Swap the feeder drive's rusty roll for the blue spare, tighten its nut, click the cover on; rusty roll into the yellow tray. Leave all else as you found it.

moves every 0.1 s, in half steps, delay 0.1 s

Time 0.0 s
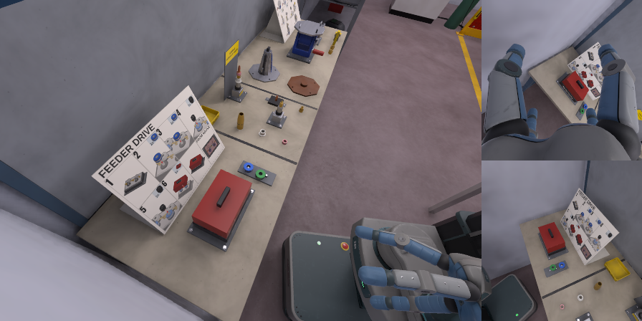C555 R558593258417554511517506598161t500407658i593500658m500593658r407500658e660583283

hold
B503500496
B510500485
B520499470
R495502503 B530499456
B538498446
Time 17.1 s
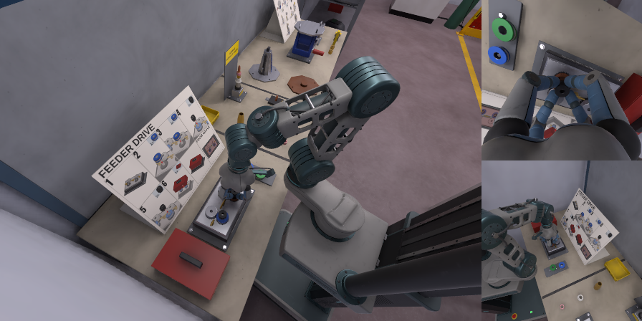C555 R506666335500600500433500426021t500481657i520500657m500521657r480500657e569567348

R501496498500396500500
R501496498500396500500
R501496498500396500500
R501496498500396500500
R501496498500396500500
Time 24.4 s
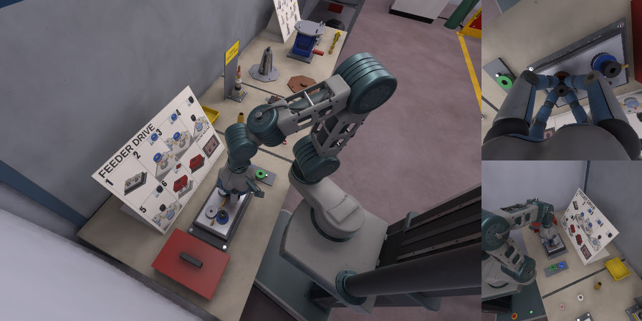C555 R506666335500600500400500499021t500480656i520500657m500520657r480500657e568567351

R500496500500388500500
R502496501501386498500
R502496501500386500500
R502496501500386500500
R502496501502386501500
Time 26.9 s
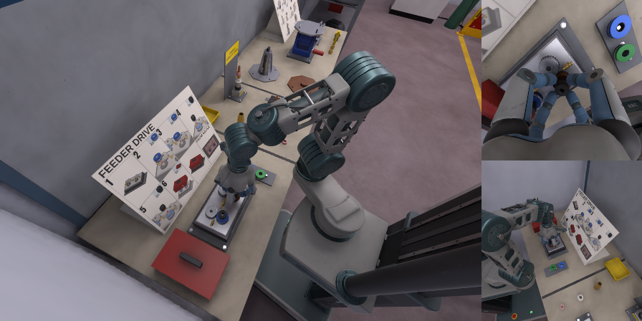C555 R506665335500600500592500461035t500473657i527500657m500526658r474500657e568567352

R500502500500612500500
R500502500500614500500
R500500500500614500500
R500500500500614500500
R500500500500614500500
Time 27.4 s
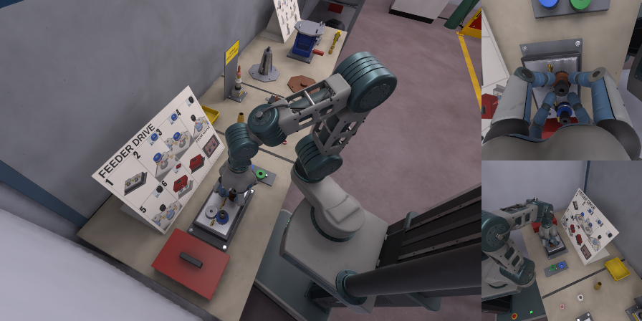C555 R506666335500600500515500401040t500471657i529500657m500529658r471500657e568567351

R500500500500614500500e497502503
R500500500498612499500
R502500501498612499500
R498498499498614499500
R500500500500614500500
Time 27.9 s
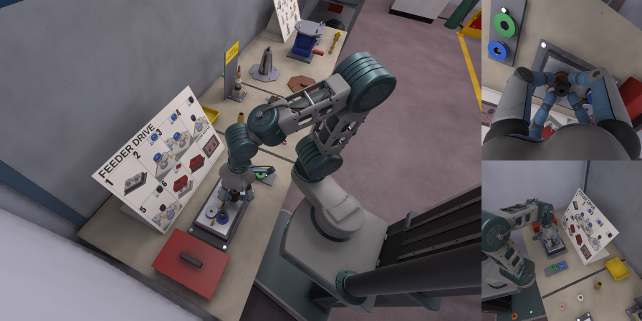C555 R506666335500600500423500436040t500471657i529500657m500529658r471500657e568567352

R502500501500614500500
R500500500500614500500
R500500500500614500500
R500500500500614500500
R500500500500614500500
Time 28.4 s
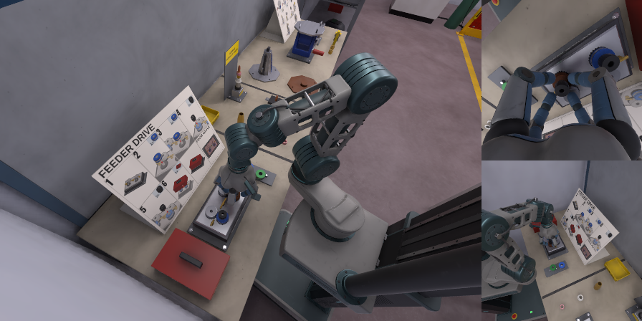C555 R506666335500600500406500533040t500471657i529500657m500529658r471500657e568567350

R500500500498614499500
R500500500498614499500
R500498500500614500500e502500501
R500498500502612501500
R501500503500614500500
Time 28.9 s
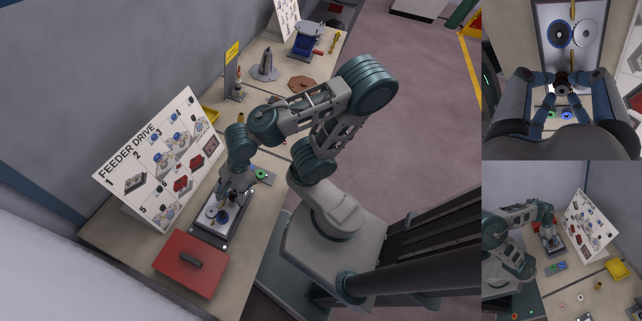C555 R506665335500600500490500599040t500471657i529500657m500529658r471500657e568567349

R500500500500614500500
R500500500500614500500
R500500500500606500500
R500500500500568500500
R500500500500526500500
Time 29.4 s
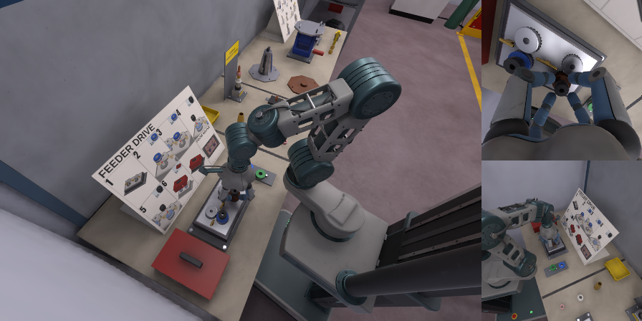C555 R506666335500600500570500571040t500471657i529500657m500529658r471500657e569567347

hold
hold
Rt500504500i496500500m500494500r505500500
hold
Ri496500500r505500500
Rt500504500i496500500m500494499r505500500
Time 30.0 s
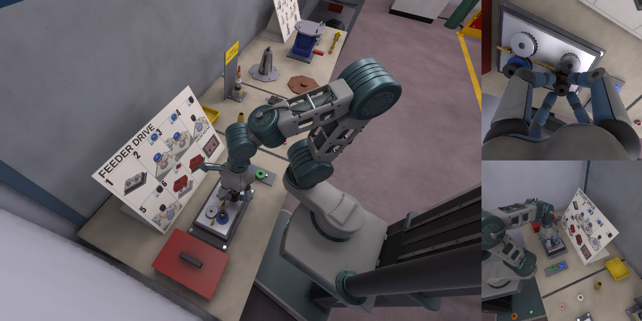C555 R506666335500600500573500568033t500473657i527500657m500526658r474500658e569567347

Rt500504500i496500500m500494499r505500500
Ri496500500m500495500r505500500
Rt500504500i496500500m500501500r500500499
Rt500499500i499500500m500499499r502500499
Rt500510495i485500492m500483491r517500491
Rt500517490i473500484m500470482r530500483
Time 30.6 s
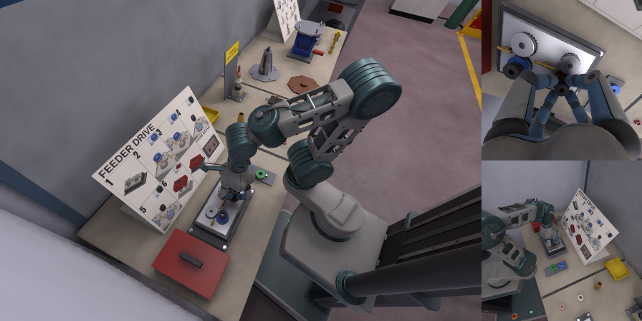C555 R506665335500600500573500568026t500478658i522500658m500523658r477500658e569567347

R500500500500492500500t500519490i471500483m500469482r531500482
R500498500500454500500i473500484
R500498500500412500500
R500496500500390500500t500519490i471500482m500469481r531500481
R500496500499386502500t500521488i468500478m500466477r534500477
